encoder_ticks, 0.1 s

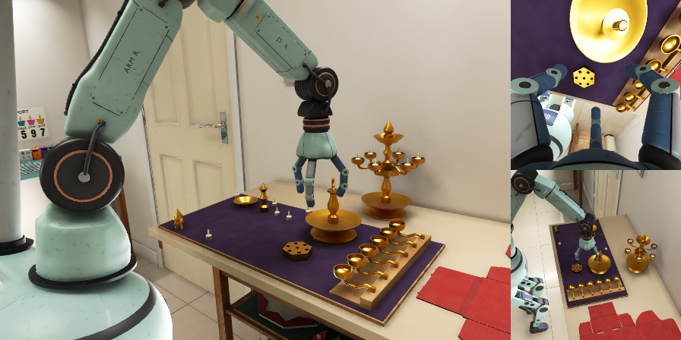R joints 26 18 106 6 48 76, 403 -203 151, 0 0 -100, -28 -96 0, 95, tips 0 -55 147, 48 28 147, -48 28 147. Torso joints 245. Base. Camera -299 -571 418, 76 60 -25, 60 -79 -6
2348,2252,3255,2114,2593,2916,95,0,-55,147,48,28,147,-48,28,147,245,0,0,2048

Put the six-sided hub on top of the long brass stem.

2346,2249,3362,2126,2489,3129,96,0,-56,147,49,28,147,-49,28,147,245,0,0,2048
